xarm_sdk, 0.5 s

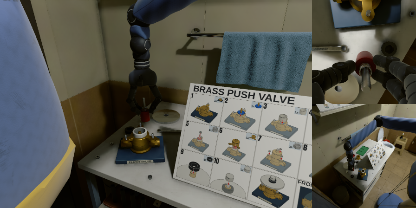R 756 62 903, 0 0 -100, -24 97 0, 29, tips 0 -26 176, 15 25 178, -15 25 178. Camera 70 -281 1276, 84 36 -42, 37 -93 -4
arm.set_servo_cartesian([756.2, 62.2, 903.5, 179.9, -0.2, -166.0])
arm.set_gripper_position(160)
arm.move_thumb(0.0, -26.1, 175.8)
arm.move_index(15.2, 25.3, 177.6)
arm.move_middle(-15.2, 25.1, 177.6)

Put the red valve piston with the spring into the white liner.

arm.set_servo_cartesian([667.9, 34.5, 969.7, 179.7, -0.2, -165.9])
arm.set_gripper_position(77)
arm.move_thumb(0.0, -8.3, 169.3)
arm.move_index(15.2, 10.6, 172.9)
arm.move_middle(-15.2, 10.4, 172.8)
